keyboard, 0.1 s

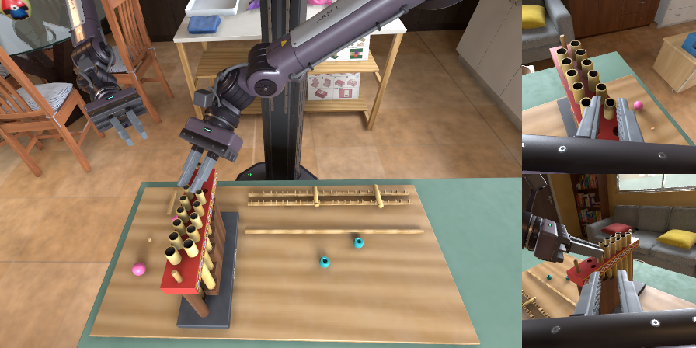R -284 374 438, 61 17 -78, -79 0 -62, 20. L -158 409 332, -45 51 -73, -85 0 52, 19. Base. Camera 662, -4 76 65, 100 5 0

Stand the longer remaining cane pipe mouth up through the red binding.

L> d2 r11 w4 x1
